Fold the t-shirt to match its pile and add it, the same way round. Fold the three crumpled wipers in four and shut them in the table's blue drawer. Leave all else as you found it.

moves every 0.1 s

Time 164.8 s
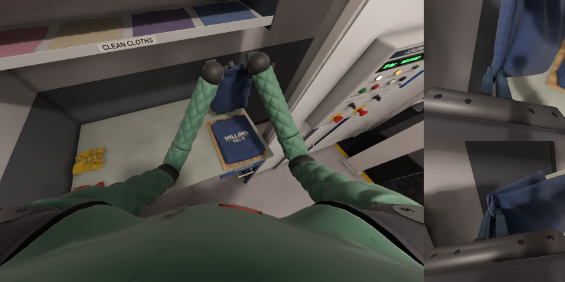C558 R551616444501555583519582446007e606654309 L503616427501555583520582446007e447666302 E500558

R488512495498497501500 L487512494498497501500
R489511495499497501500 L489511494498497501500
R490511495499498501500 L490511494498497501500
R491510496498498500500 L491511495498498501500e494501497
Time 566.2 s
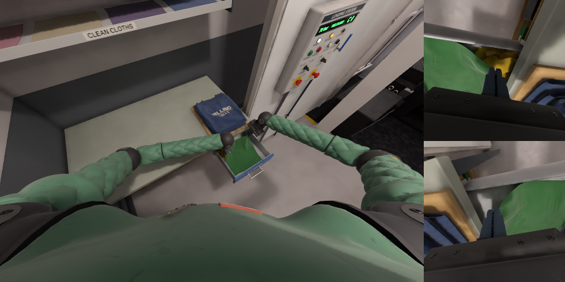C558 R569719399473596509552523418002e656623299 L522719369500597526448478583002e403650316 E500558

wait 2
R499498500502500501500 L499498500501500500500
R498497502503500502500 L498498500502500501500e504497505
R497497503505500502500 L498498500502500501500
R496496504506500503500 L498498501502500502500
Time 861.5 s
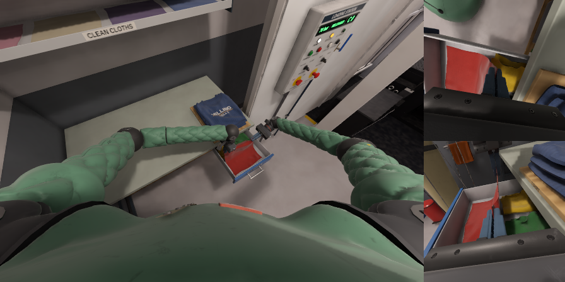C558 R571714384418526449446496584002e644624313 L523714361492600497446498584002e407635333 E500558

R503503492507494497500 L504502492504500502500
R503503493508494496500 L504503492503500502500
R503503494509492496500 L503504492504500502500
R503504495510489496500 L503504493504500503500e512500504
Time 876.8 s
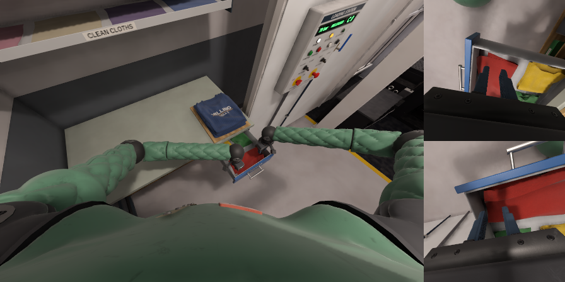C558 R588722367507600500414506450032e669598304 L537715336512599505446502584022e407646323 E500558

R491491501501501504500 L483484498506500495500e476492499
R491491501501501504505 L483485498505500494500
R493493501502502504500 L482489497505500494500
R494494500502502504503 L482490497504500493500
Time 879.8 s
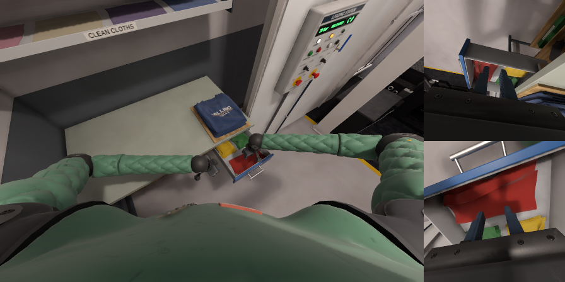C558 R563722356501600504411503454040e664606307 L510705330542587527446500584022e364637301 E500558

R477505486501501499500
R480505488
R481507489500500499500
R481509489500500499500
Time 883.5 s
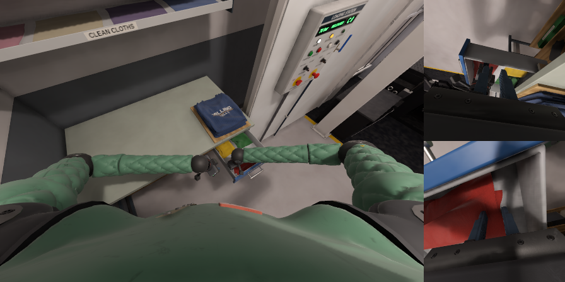C558 R543743345504600505410506456030e646625312 L511705331542587527446500584022e364637302 E500558

R506502502502500499497
hold
R505502501501500499497
R505502501
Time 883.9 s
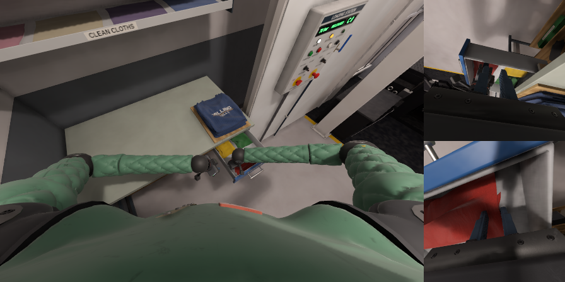C558 R544743346504600506410506456026e647625311 L511705330542587527446500584022e364637302 E500558

R505502501501500498497
R505502501
R505502501500500499497
R506502501
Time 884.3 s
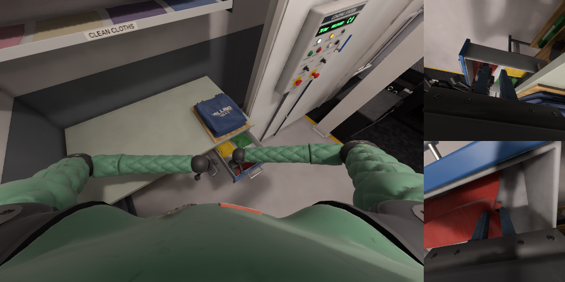C558 R545743346504600506411506456022e647624311 L511705330542587527446500584022e364637302 E500558

R505501501501500499497
hold
R502501499501500500497
hold
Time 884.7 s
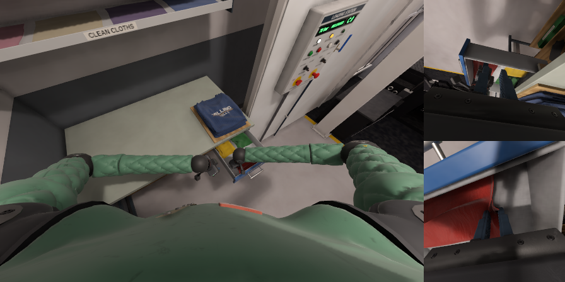C558 R546743346504600506410507456016e648624311 L510705330542587527446500584022e364637302 E500558

R501501499500500500497
hold
R500502499500500500497
hold
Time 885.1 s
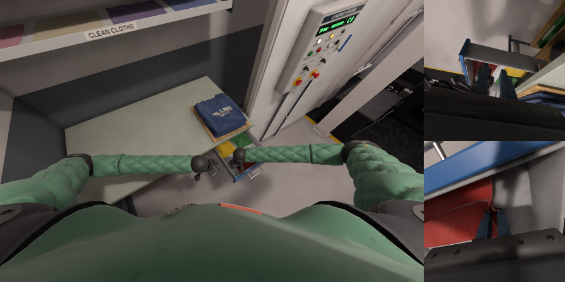C558 R546743347505600506411507456012e648624311 L510705330542587527446500584022e364637302 E500558

R499501498500500500497
hold
R500502499500500500497
hold
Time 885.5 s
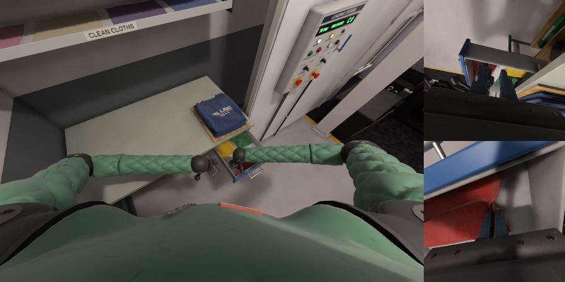C558 R546743347505600506411507456005e648624311 L510705330542587527446500584022e364637302 E500558

hold
R500502498
hold
R499500498
R498498498
R497496497500500500497
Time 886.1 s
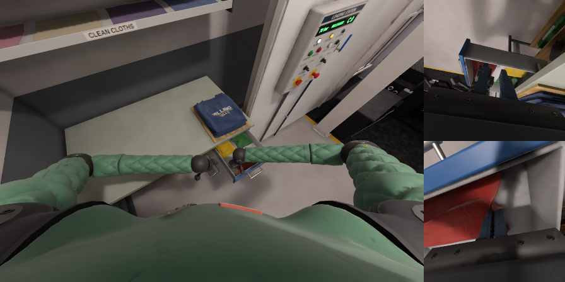C558 R546742346505600506411507456004e647624311 L510705330542587527446500584022e364637302 E500558

R496494497
R495494497
R495495497500500500506
R495496497
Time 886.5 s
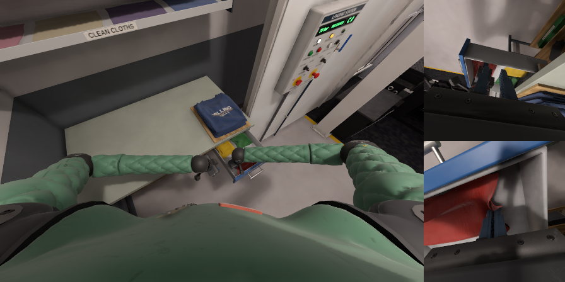C558 R544740345505600506411507456003e647624311 L510705330542587527446500584022e364637302 E500558

R495496497
R495496498
R496495498
R499494499
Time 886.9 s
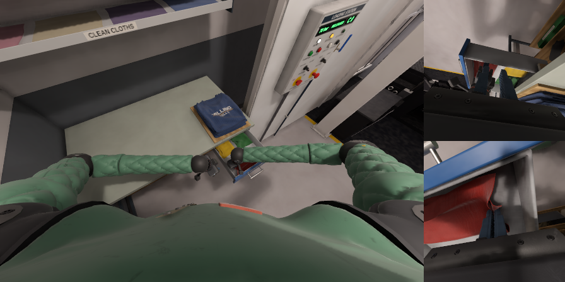C558 R542739345505600506411507456003e647625311 L510705330542587527446500584022e364637301 E500558

R501493500500500501500
R502491501499499502500
R502489501e503492504
R503488502499499501500e503491505
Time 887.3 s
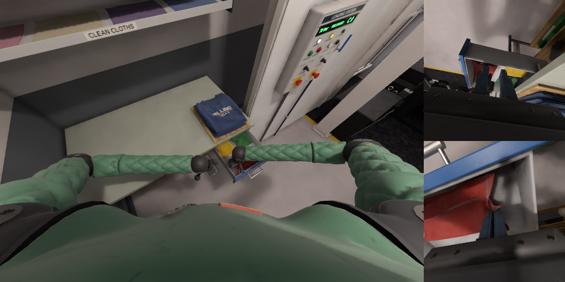C558 R543736345503600505411505455003e649622311 L510705330542587527446500584022e364638302 E500558

R503488502499499501500e504492503
R505488503499499502500e507491501
R506487504499499503500
R508486505499499503500
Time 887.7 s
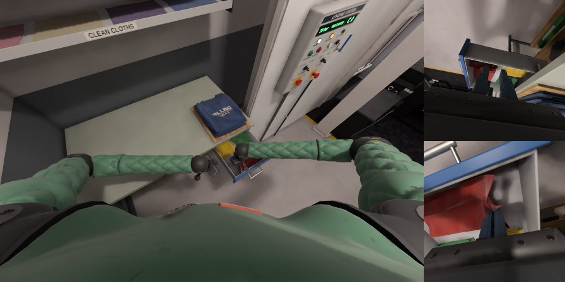C558 R545732347500600504411502454003e652618311 L510705330542587527446500584022e364637301 E500558

R509486505499499503500
R511487506498500503500
R512488506498499503500
R512489507498499503500
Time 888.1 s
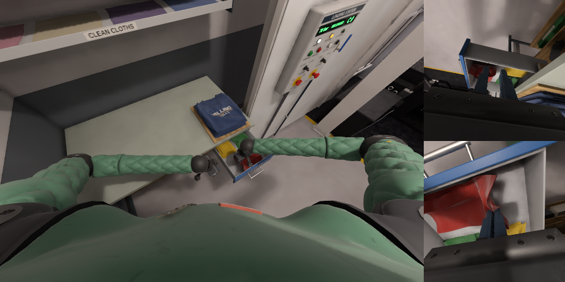C558 R550726350495600501412496453003e657613310 L510705330542587527446500584022e364637301 E500558

R513490507498499504500
R514491509498499505500
R517491510498499505500
R515492509497498505500
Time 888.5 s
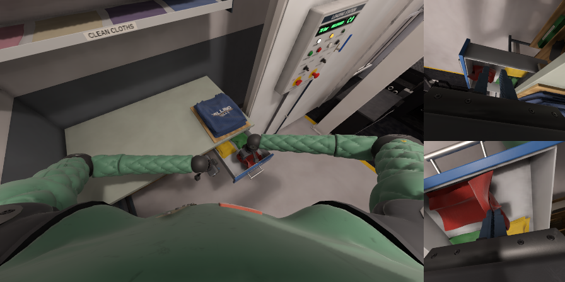C558 R557723354488599498413489452003e662608307 L510705330542587527446500584022e364637301 E500558

R514493508497498504500
R510495506498499504500e504492501
R507496504499499503500
hold
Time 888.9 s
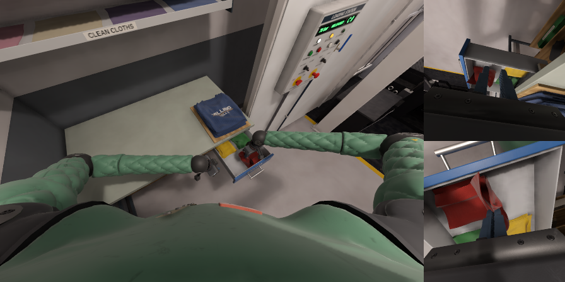C558 R561721357483598495415483450003e665604306 L510705330542587527446500584022e364637301 E500558

hold
hold
hold
hold
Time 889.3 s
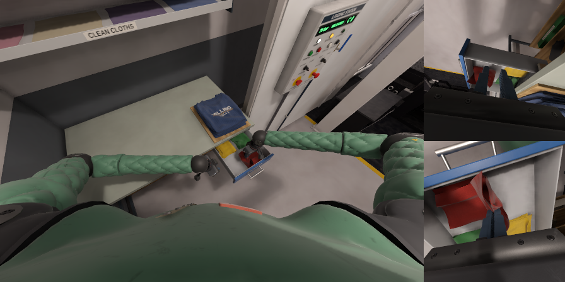C558 R561721357483598495415483450003e665604306 L510705330542587527446500584022e364637301 E500558

hold
hold
hold
R502499501499500501500
R505499503498500502500
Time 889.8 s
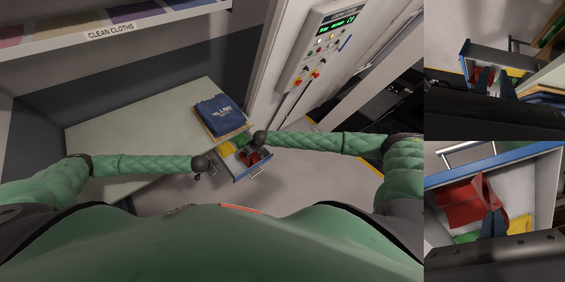C558 R562721357483598494415482450003e665604306 L510705330542587527446500584022e364637301 E500558

R510500506498499503500
R513501508498499503500
R514502510499499503500
R514502510499499503500
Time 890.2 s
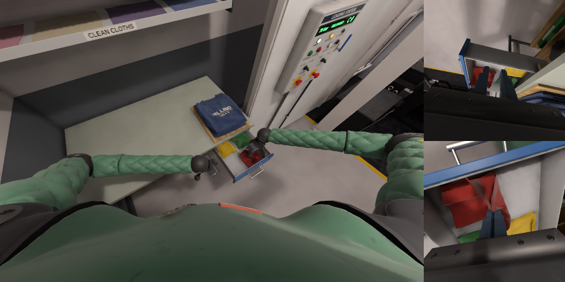C558 R567723361478597491417477450003e667602304 L510705330542587527446500584022e364637301 E500558

R513503509
R513505508
R512507508500499500500
R512508508
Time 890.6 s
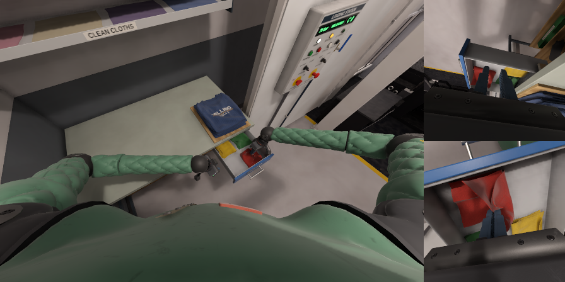C558 R572726365477597490418475449003e667602304 L510705330542587527446500584022e363637301 E500558

R511508507
R511509506
R511509506501499499500e494503506
R510510505e494503507
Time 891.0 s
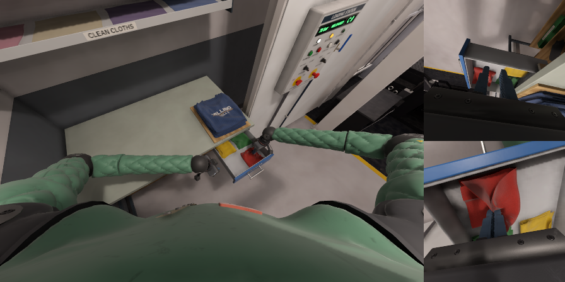C558 R577730368478597490418476448003e667603304 L510705330542587527446500584022e363638301 E500558

R508509505501500499500
R507510504501500498500
R506508504501500498500
R506509503501500498500
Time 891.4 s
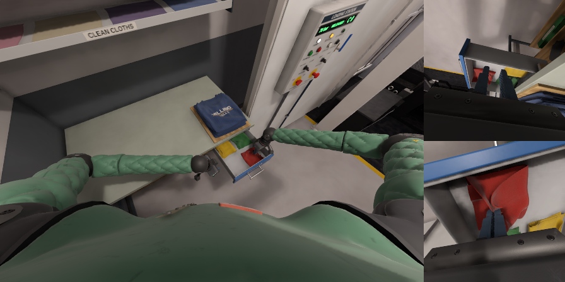C558 R581734370480598491417478448003e665604305 L510705330542587527446500584022e363637301 E500558

R506508503
R505507502501500498500
R504505502
R502503500501500499500
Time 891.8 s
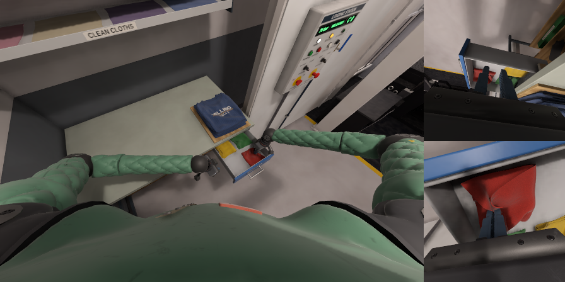C558 R583738371482598492417480448003e664606305 L510705330542587527446500584022e363637301 E500558

hold
R500499499
hold
hold
hold
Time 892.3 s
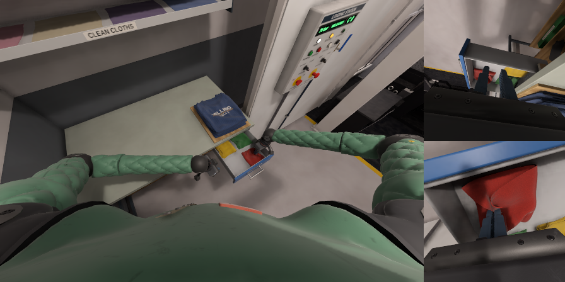C558 R583738371482598493417481448003e664606305 L510705330542587527446500584022e363637301 E500558

R500499500501500498500
R502500501
R503500501502500497500
R503500500502500496511
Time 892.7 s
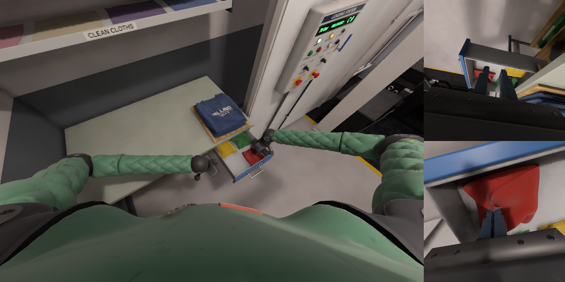C558 R584739372485599495416485447003e664606305 L510705330542587527446500584022e363637301 E500558

R502499500503500496500
R501499500503500496515
R500499499503500496500
R500499499502500496500
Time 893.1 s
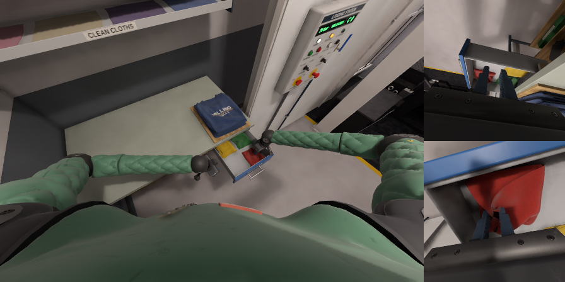C558 R585739372491600499416491447020e664606306 L510705330542587527446500584022e363637301 E500558

R500499499502500496500
R500498500503500496500
R501498500503500495500
R502498500503500495500
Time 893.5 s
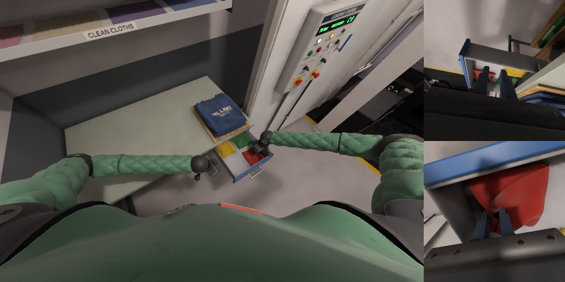C558 R586739372497600502415499447020e664606306 L510705330542587527446500584022e363637301 E500558

R503498501503500495500
R504499501503500495500
R505499502503500495500
R505498502503500495500
